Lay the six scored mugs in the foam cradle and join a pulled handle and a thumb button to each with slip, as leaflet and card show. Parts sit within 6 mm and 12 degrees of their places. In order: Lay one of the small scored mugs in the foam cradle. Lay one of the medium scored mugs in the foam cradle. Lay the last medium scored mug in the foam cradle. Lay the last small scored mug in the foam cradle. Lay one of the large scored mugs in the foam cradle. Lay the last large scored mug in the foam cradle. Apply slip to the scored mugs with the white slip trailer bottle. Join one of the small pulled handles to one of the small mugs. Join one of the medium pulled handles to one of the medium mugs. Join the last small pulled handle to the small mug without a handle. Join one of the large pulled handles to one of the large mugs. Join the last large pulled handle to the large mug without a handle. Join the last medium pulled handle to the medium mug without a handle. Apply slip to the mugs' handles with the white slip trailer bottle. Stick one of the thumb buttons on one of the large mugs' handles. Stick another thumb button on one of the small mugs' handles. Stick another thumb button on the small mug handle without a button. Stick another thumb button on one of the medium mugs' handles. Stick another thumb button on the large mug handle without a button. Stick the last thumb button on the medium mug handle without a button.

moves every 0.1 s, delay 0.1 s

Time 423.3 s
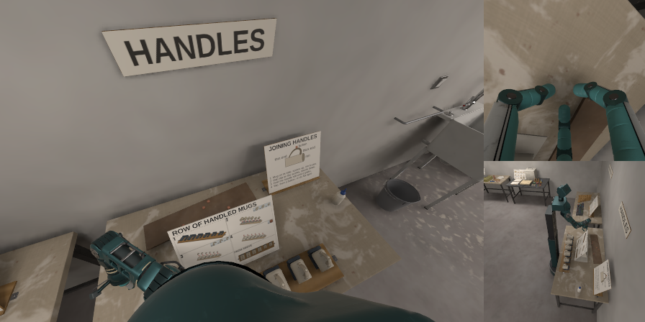C548 R392704291486598517464479591031t500476652i521512653m480512652e452636266 E478548

R519502553502476499500
R521499551502475498500
R524497550501475498500
R528495547500475498500
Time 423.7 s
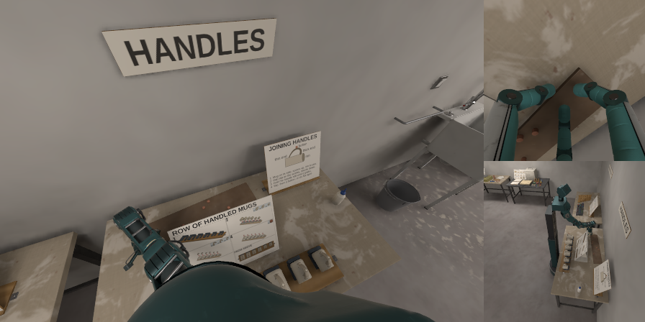C548 R400705314482597513433478571031t500476652i521512653m480512652e450630278 E478548

R531494545500474498500
R535493542500474497500
R537493540499474497500
R540494537498474498500
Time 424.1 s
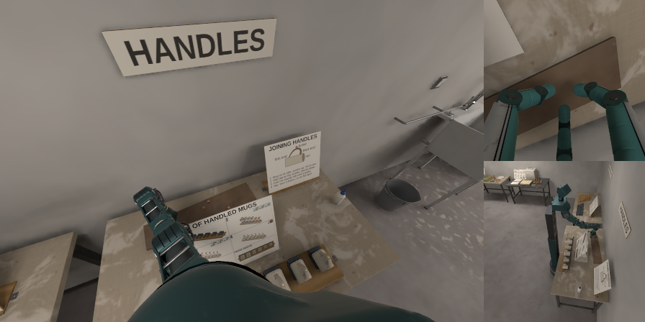C548 R415702333481598503410482540031t500476652i521512653m480512652e452624290 E478548

R543495534498474498500
R548497530498473498500
R550498527498472498500
R554500524498472497500
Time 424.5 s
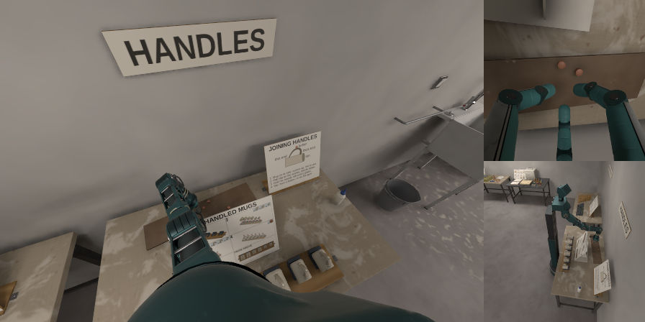C548 R436700347485598492401485502031t500476652i521512653m480512652e460622298 E478548

R555501521498474496500
R551502517498477495500
R546504513498480495500
R539507510499484496500
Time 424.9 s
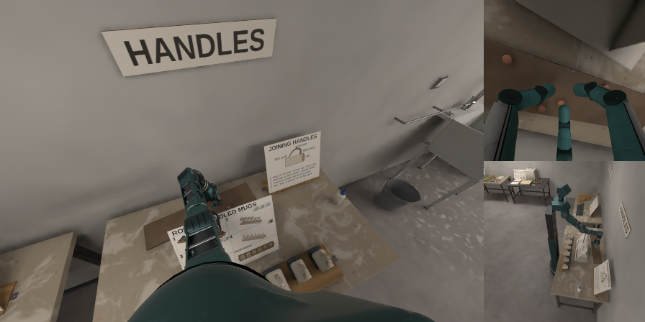C548 R459701355495598483406489466031t500476652i521512653m480512652e470625300 E478548

R532508508499488496500
R523509506499492497500
R514509504500495498500
R506506502
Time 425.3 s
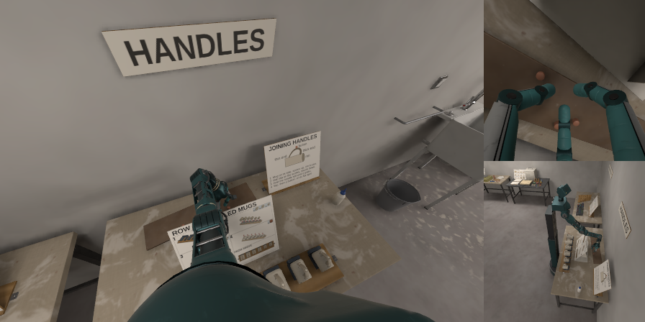C548 R472704358502598481413493452031t500476652i521512653m480512652e475626301 E478548

R501502500
hold
hold
hold
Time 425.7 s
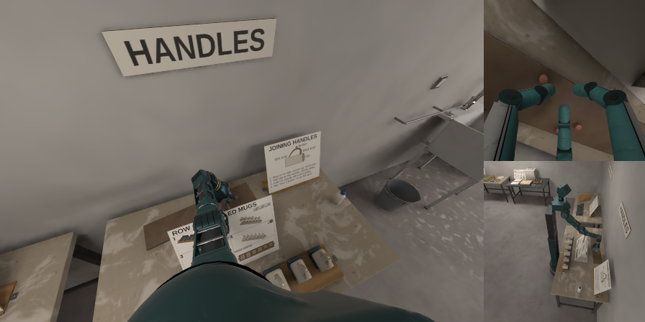C548 R473705359503598482413494451031t500476652i521512653m480512652e476626301 E478548

hold
R506502504i498499499m501499500
R512503507t500503499i494496497m505497498
R514504509501500501500t500501500i498499500m501499500
R513506509502500501500t500501500i498499500m502499500
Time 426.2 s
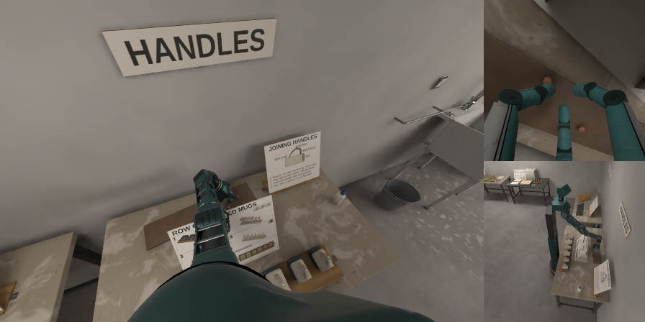C548 R476706360503598481413494451028t500477652i519511652m481511652e477625303 E478548

R511509506502500501500t500504499i495497498m505497498
R508511504502499500500t500499500i499500500m500500501
R504513503503499500500t500500501i502501501m498501501
R501513501
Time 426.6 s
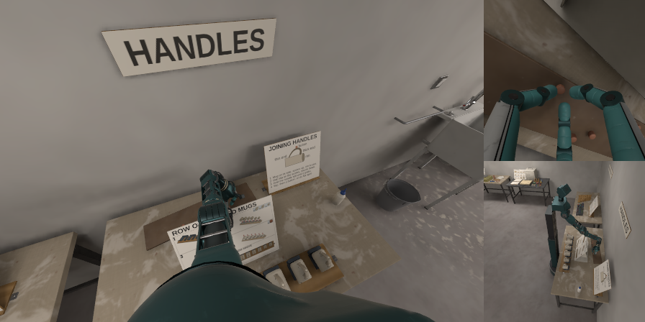C548 R480710363502599484414494450020t500480651i515508651m485509651e478622306 E478548

R500510500502500501500
R500507500
R500505499501499501500
R500502501501499500500
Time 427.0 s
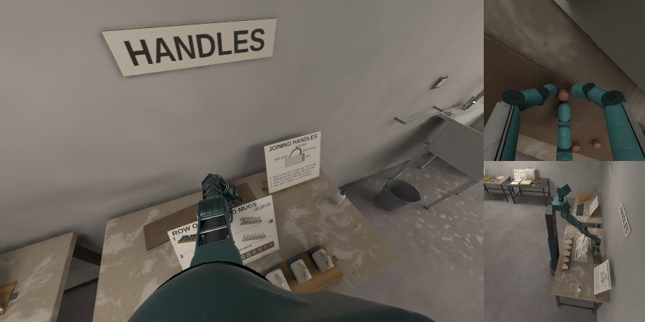C548 R481715363501599487414494450026t500478653i518510652m482511652e478618309 E478548

R500502499
hold
hold
R500501500
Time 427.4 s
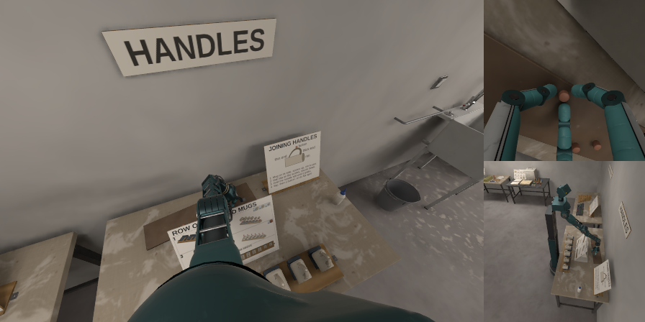C548 R481715363501599487414495449026t500478653i518510652m482511652e478618310 E478548

hold
Rt500505500i496498500m504498500
hold
Rt500505500i496497500m504498500
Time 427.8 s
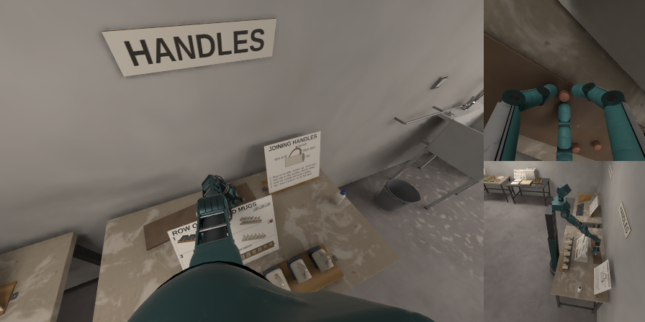C548 R481715363501599488414495449024t500479653i518510653m482510652e478618310 E478548

Rt500505500i495497500m504498500
Rt500505500m504498500
Rt500505500i495497500m504498500
Rt500501499i498499499m502499499
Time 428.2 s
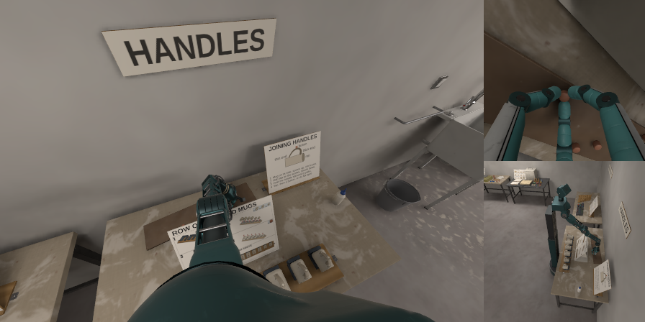C548 R481715363501599488414495449013t500486653i513507653m487508653e478618310 E478548

Rt500504497i493496496m506497496
Rt500507496i491495494m509495495
Rt500507497m508495496
hold
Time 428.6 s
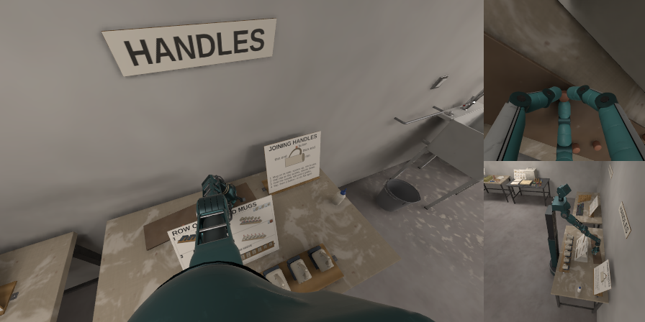C548 R481715363501599488414495449011t500487652i511507652m488507652e478618310 E478548

hold
R500495501e501505497
R502489503498501499500e503507494
R508481503497502499500e507514490
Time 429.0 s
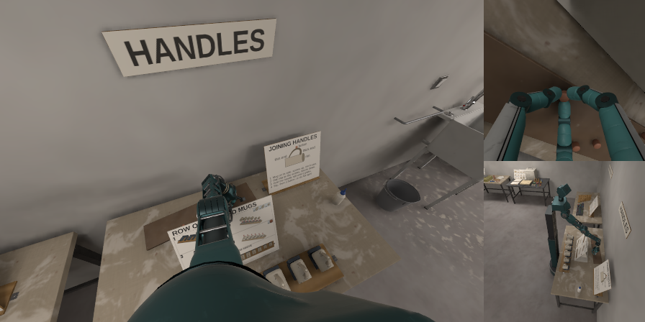C548 R481714363502599487414495449011t500487652i511507652m488507652e478619309 E478548

R516474503496503500500e513515489
R533472503494503502500
R549473504493504503500
R557477503494505504500
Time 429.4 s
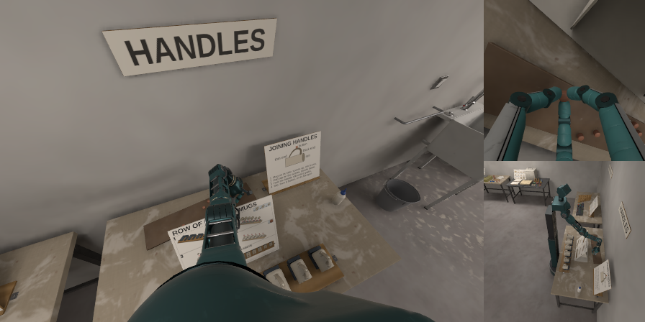C548 R492703365500598480412490453010t500487652i511507652m488507652e484623306 E478548

R560481500494505504500
R560484495495504504500
R559485490497504503500
R558489482499505502500
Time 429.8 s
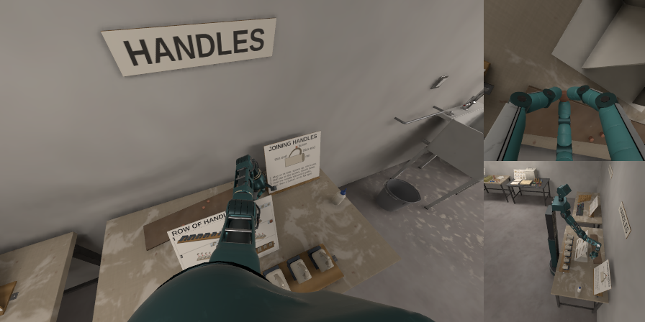C548 R517695363492596472410481461010t500487652i511507652m488507652e498621308 E478548

R556492475500505500500
R550496466502506498500
R542499458504506497500
R532499448505506497500
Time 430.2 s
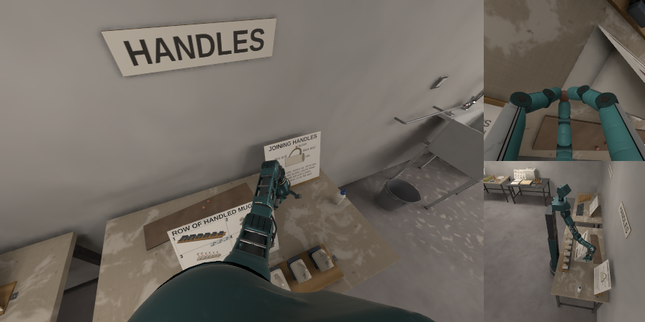C548 R541692351489596475407482469010t500487652i511507652m488507652e510628299 E478548

R523498443505506496500
R517497440503505497500
R515495440501504499500
R514492442501504499500
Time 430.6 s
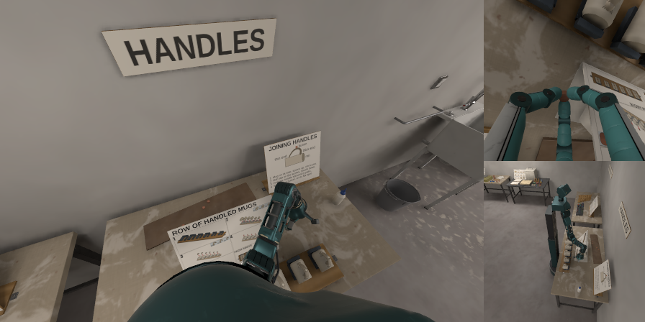C548 R551690326492598483404487475010t500487652i511507652m488507652e510642277 E478548

R513490444501505499500
R509488448501506498500
R506488454501506497500
R504491461501505497500
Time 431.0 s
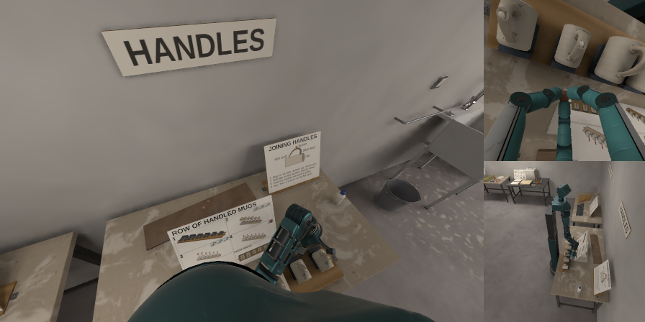C548 R556685302493599486402490483010t500487652i511507652m488507652e505648260 E478548

R503496468501504497500
R503504477500503498500i493496496
R503509486
R502507494499501499500
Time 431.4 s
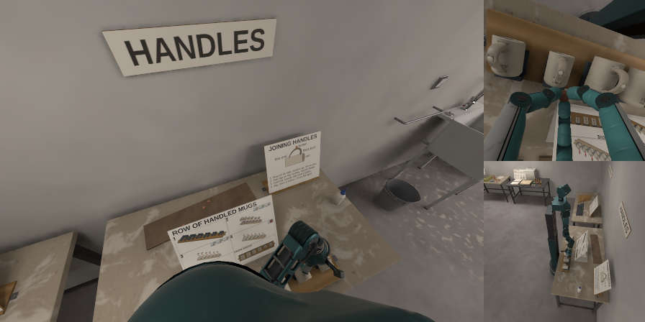C548 R557685290495599488401494488011t500487652i512507652m488507652e500649251 E478548

R501502499
hold
R500500500
R501501499
R504502496
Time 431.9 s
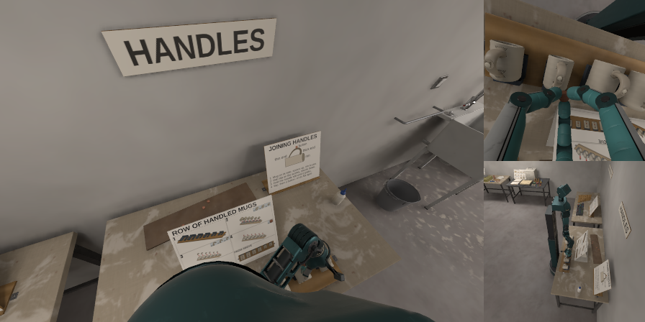C548 R558686289496599488401495489011t500487652i512507652m488507652e499649250 E478548

R508504494
R508508494
R506510496500500499500
R502509498
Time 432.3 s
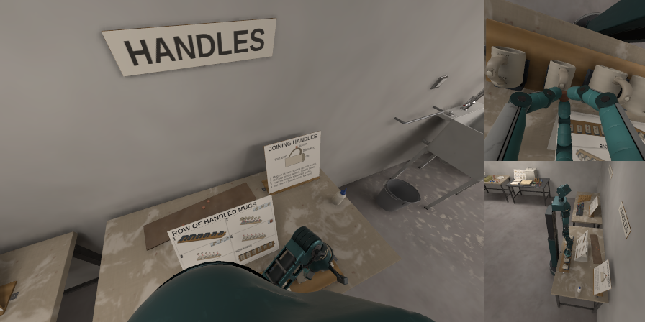C548 R560688287496599488401495489011t500487652i512507652m488507652e499649249 E478548

R500507499
R500506500
R500504500
R500502500
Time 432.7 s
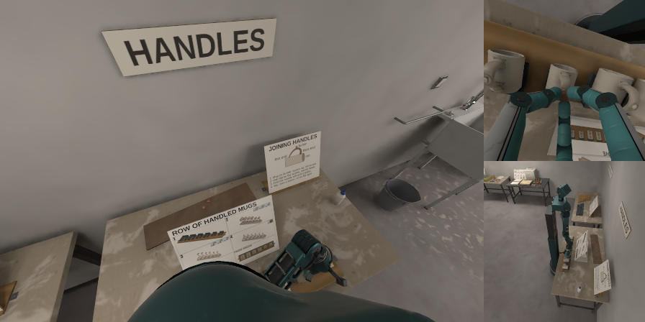C548 R561691286497599488401495489011t500487652i512507652m488507652e498649249 E478548

hold
hold
R500500500
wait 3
R500500500
hold
hold
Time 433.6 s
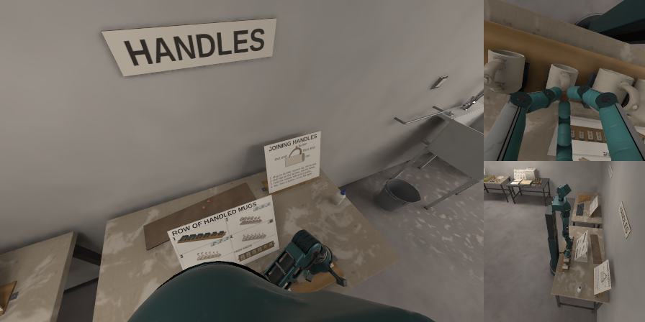C548 R561691286497599488401496489011t500487652i512507652m488507652e498649249 E478548

hold
Rt500504498i495497498m505496497
Rt500501499i499499499m502499499
Rt500499500i501500500m499500500
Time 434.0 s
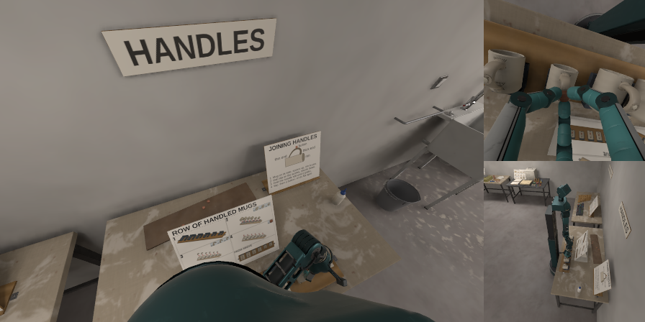C548 R561691286497599488401496489011t500487652i512507652m488507652e498649249 E478548

Rt500499500i501501500m499501500
Rt500498500i502501500m498501500
Rt500497500i502501500m498501500
Rt500493500i505503500m495503500
Rt500492500i506504500m494503500
hold
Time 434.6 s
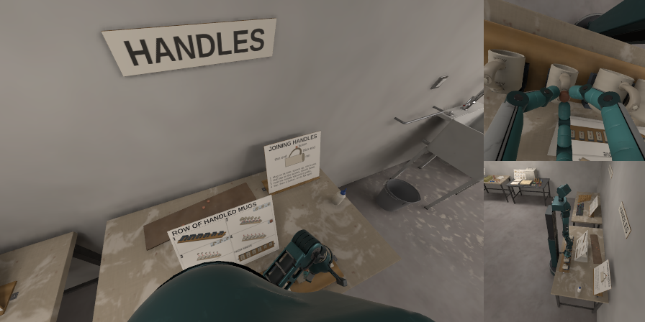C548 R561691286497599488401495489019t500482652i515509652m485509652e498649249 E478548

hold
hold
R500501500
R499502500
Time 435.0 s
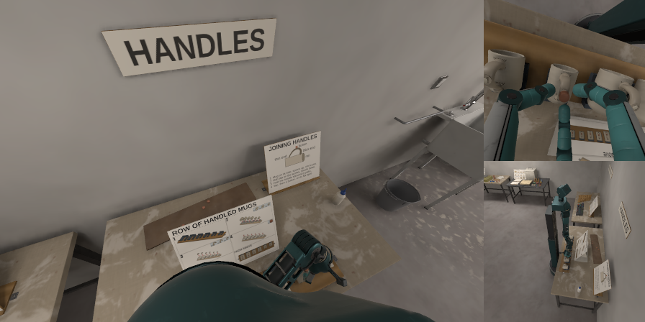C548 R561691286497599488401496489030t500476652i520512652m480512652e498649249 E478548

R499501500
R500498500
R500492500
R500487500
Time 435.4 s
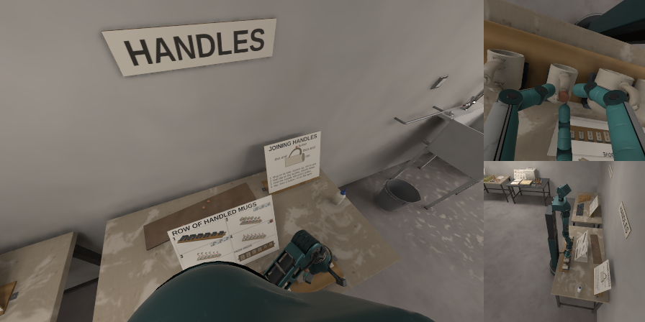C548 R561691286497599488401495489030t500476652i520512652m480512652e498649249 E478548

R500483500
R500481500
R500483500
R500487500
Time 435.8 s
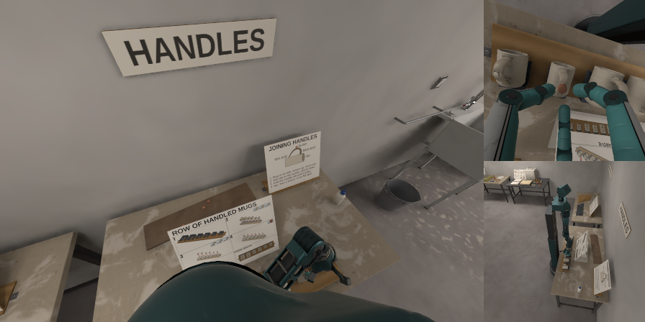C548 R561684286497599488401496489030t500476652i520512652m480512652e499649250 E478548

R500493500
hold
hold
R500500501499499501500
R500496509499498502500
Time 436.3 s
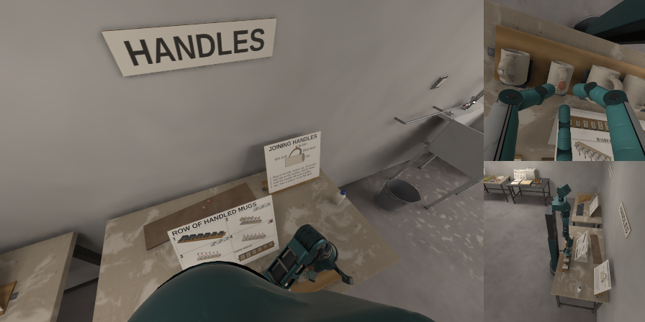C548 R561681286497599488401496489030t500476652i520512652m480512652e500649251 E478548

R500494520499495504500
R499500535497491506500
R497509548496488508500
R493514556496487509500
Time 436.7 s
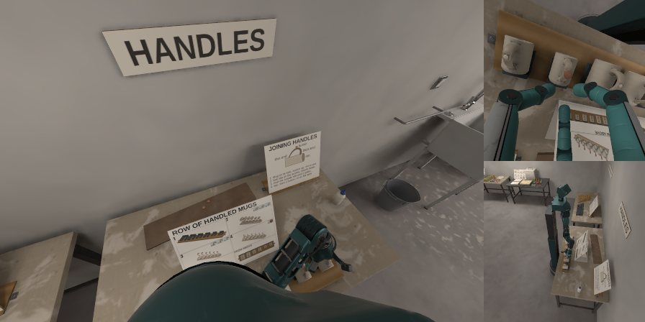C548 R561680295492599485402489481030t500476652i520512652m480512652e506648258 E478548

R488515559496485509500
R483515559496484509500
R479514559498484508500
R475512557500485506500
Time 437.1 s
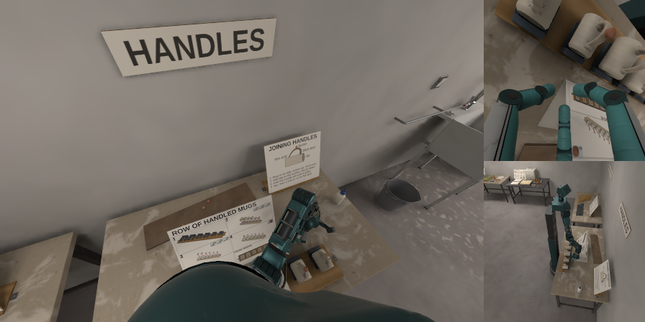C548 R556687320483595474412474461030t500476652i520512652m480512652e514642274 E478548

R471511556501485505500
R465508552501485504500
R458506548501485503500
R452503541501485503500
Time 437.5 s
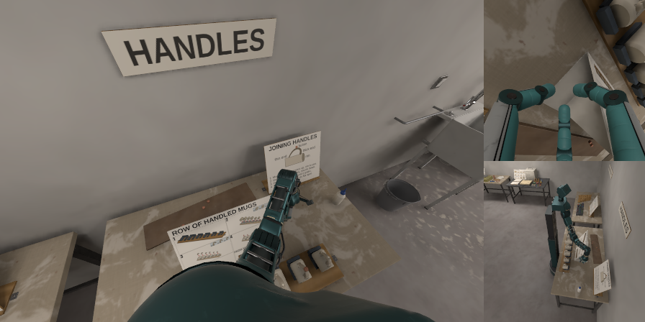C548 R543691344482593468426466443030t500476652i520512652m480512652e514633291 E478548

R446501535501486503500
R442500528501486502500
R441500523501486502500
R440501518501486501500
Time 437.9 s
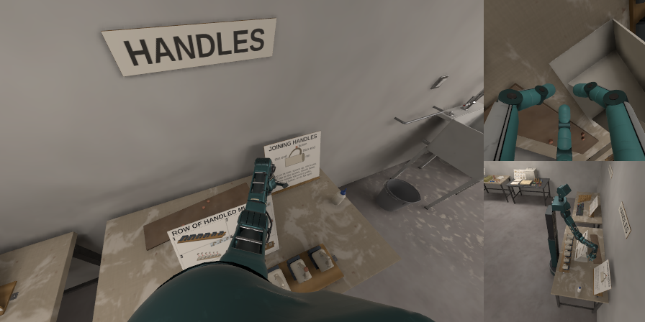C548 R520692359486592465442463428030t500476652i520512652m480512652e505627303 E478548

R438503515503485501500
R437505512505484501500
R437506509507484501500
R438508507509483501500
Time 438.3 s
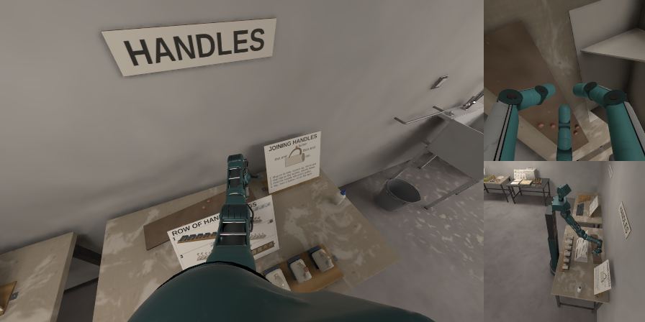C548 R493693367493594466461466415030t500476652i520512652m480512652e492624306 E478548

R439510505510483501500
R444510503511485501500
R451511502510486502500
R461513501509488502500
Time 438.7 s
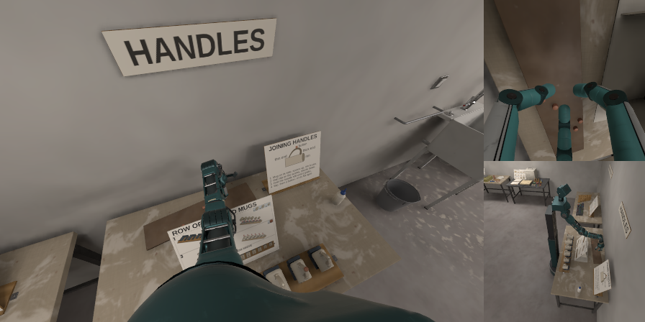C548 R467698369500598479484479404030t500476652i520512652m480512652e480627302 E478548

R469514500507491502500
R480513500504494501500
R490511500
R497507500501499501500
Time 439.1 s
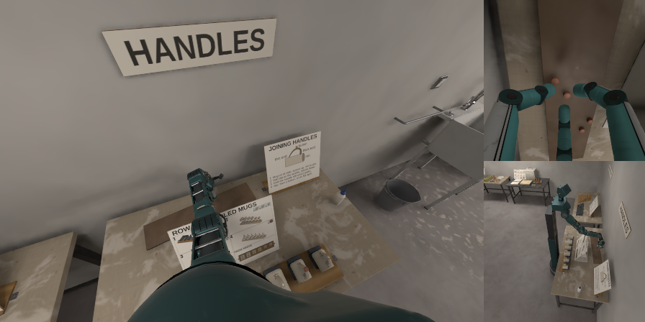C548 R453703370501599488499488401030t500476652i520512652m480512652e474627300 E478548

hold
R501500500500500500500
R500500500
hold
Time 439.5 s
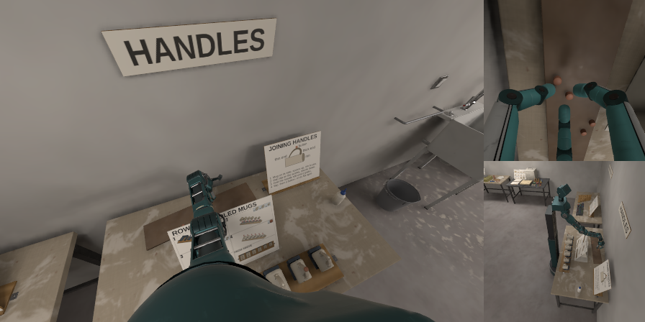C548 R452705370500599489500489401030t500476652i520512652m480512652e474627300 E478548

hold
R500504504502500499500t500502500i499499500m501499500
R501508507503500498500t500503499i496498499m503498499
R500511506503501498500t500502500i499499500m501499500
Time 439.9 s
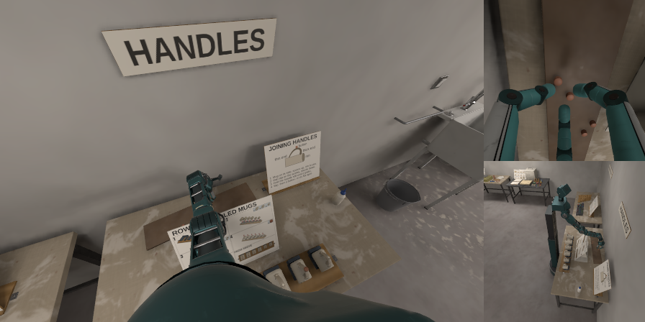C548 R452706371501599490500490400030t500476652i520512652m480512652e473626300 E478548

R499513504503501498500t500502499i497498499m503498499
R499513501503500499500t500505498i494496497m506496497
R500512500503499500500t500500501i501500501m499500501
R500511499502499501500
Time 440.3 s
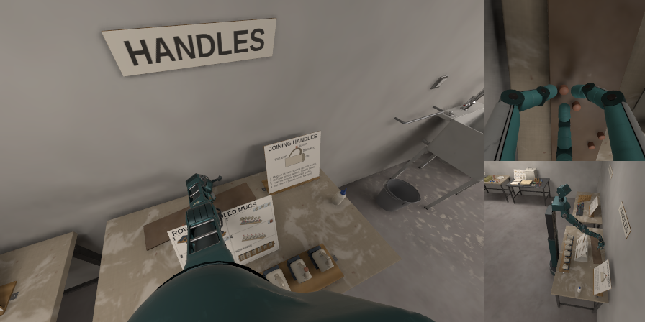C548 R452711373504600494499494400022t500480651i516509651m484509651e471621304 E478548

R500507500502500501500i504502502m496502502
R500505500t500499500
R500503500501500501500
hold
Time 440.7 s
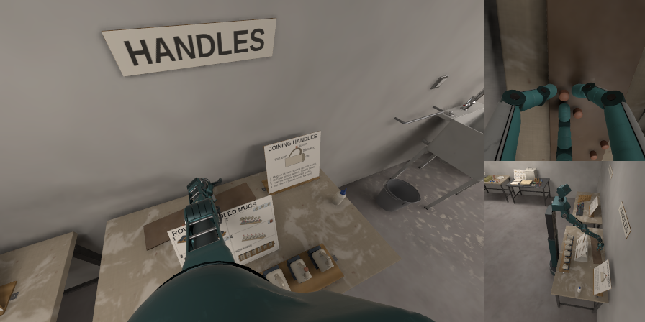C548 R452715372503600497499497400026t500479653i518511653m481511653e470618307 E478548

hold
R500500500
hold
hold
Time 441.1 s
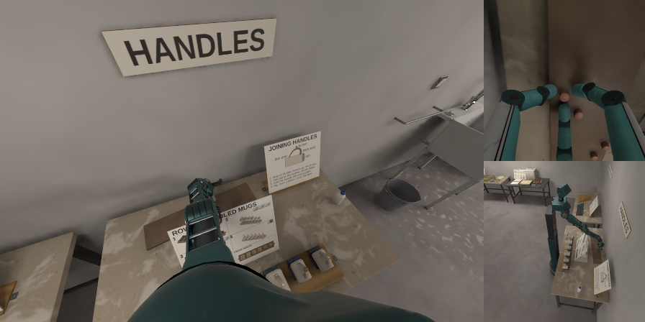C548 R452715373502600497499497400026t500478652i519511653m481511653e470619306 E478548

Rt500502500i497498500m503499500
Rt500505500i495497500m504497500
hold
Rt500505500i495497500m505497500
Rt500505500i495497500m505497500
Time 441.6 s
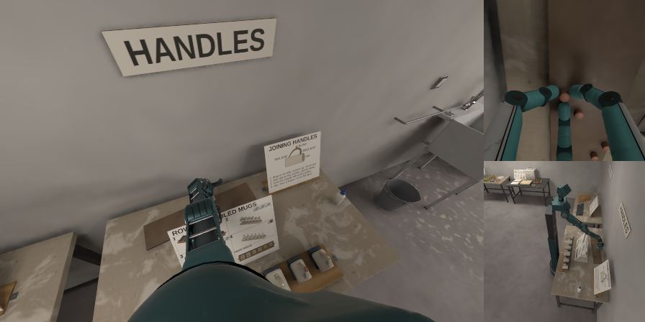C548 R452715373502600497499497400018t500482652i515509653m484509653e470619306 E478548

Ri495497500m505497500
Rt500501500i498499499m502499499
Rt500503498i494497496m505497497
Rt500506496i490494494m509495494
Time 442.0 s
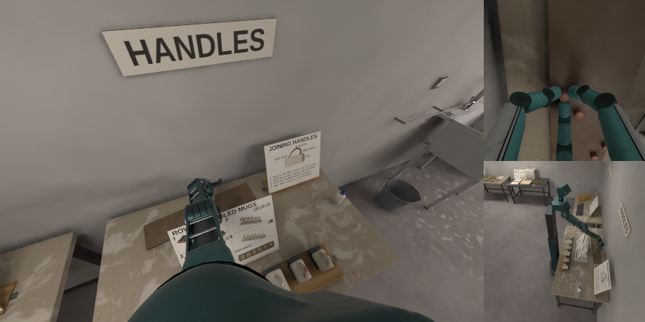C548 R452715373502600497499497400012t500485653i512507654m487507653e470619307 E478548

Ri491495495
hold
hold
R501494501499500499500m508496496
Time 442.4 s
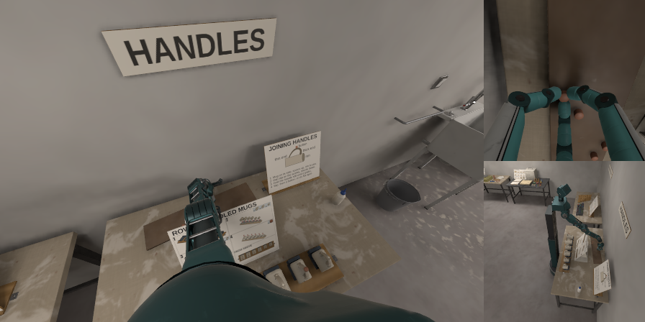C548 R452715372502600497499497400011t500486652i511507652m488507652e470619306 E478548

R502488503498501498500
R510480503496504499500
R521475502494507499500
R538474502492511499500
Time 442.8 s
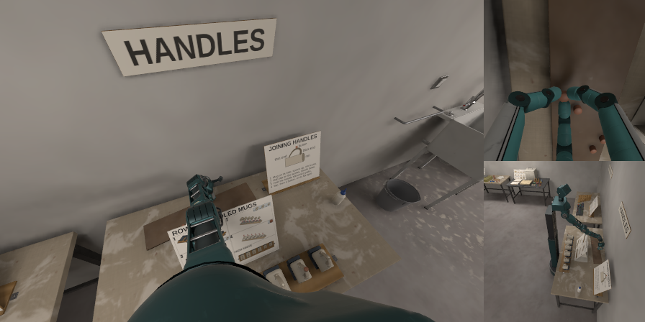C548 R454710373503600494497494400011t500486652i511507652m488507652e472622304 E478548

R552476503490515499500
R560481501489517500500
R561483498490518500500
R561484495490518500500
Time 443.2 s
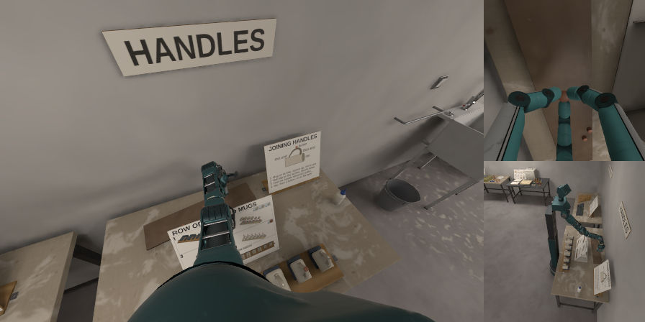C548 R474700374501598480476481405011t500486652i511507652m488507652e482623306 E478548

R561485491491517501500
R561487487493517501500
R560490484495517501500
R559493481498516500500
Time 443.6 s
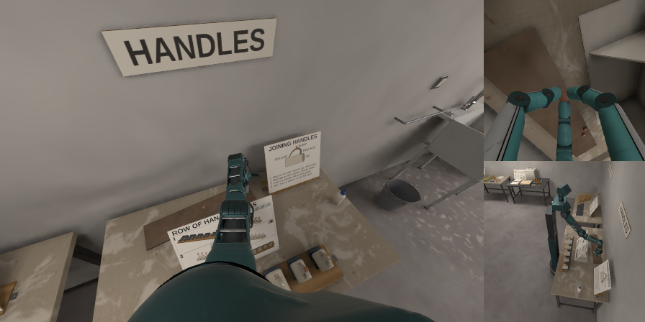C548 R501693370492595469452469418011t500486652i511507652m488507652e496622308 E478548

R558496478500515499500
R557498473502515498500
R555499469503515497500
R551500464504514496500
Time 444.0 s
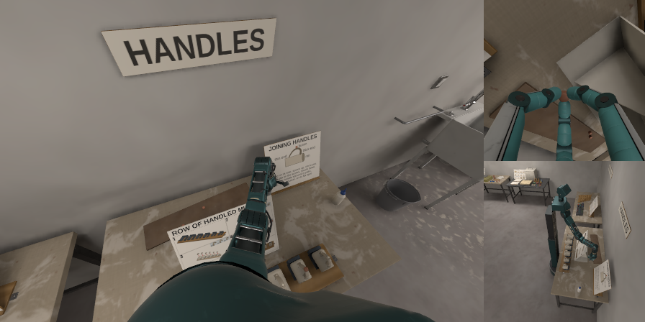C548 R527691360485595471434469432011t500486652i511507652m488507652e508628300 E478548

R549499460504514495500
R546498457503514495500
R544496456502514496500
R542495454502514496500
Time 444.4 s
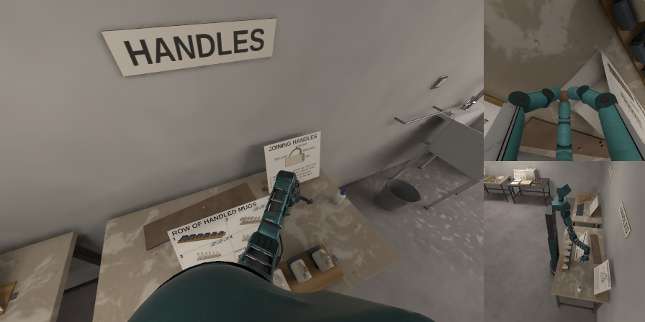C548 R549691343486597481418477447011t500486652i511507652m488507652e514637286 E478548

R540493453502515496500
R539491452502516495500
R537489453503515494500
R532489456503514494500
